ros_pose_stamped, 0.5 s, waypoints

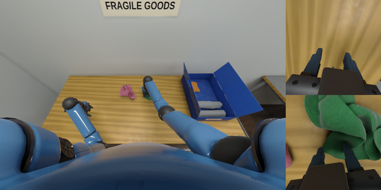R 601 -40 26, 0 0 -100, 14 -99 0, 48. L 393 423 112, 18 0 -98, -98 0 -18, 54. Base. Head 0 58. Camera 99 0 830, 53 0 -85, 0 -100 0
right_pose: {position: {x: 0.6006, y: -0.0404, z: 0.0264}, orientation: {x: 0.998, y: 0.069, z: 0.001, w: 0.000}}
right_gripper: {position: 0.0483}
left_pose: {position: {x: 0.3925, y: 0.4230, z: 0.1118}, orientation: {x: -0.704, y: 0.705, z: -0.063, w: 0.063}}
left_gripper: {position: 0.0542}
base: {forward: 0.0000, left: 0.0000, turn_left: 0.000}
head: {pan: -0.001, tilt: 1.011}

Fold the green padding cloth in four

right_pose: {position: {x: 0.6007, y: -0.0409, z: 0.0149}, orientation: {x: 0.998, y: 0.069, z: 0.001, w: 0.000}}
left_pose: {position: {x: 0.3925, y: 0.4229, z: 0.1119}, orientation: {x: -0.704, y: 0.705, z: -0.063, w: 0.063}}
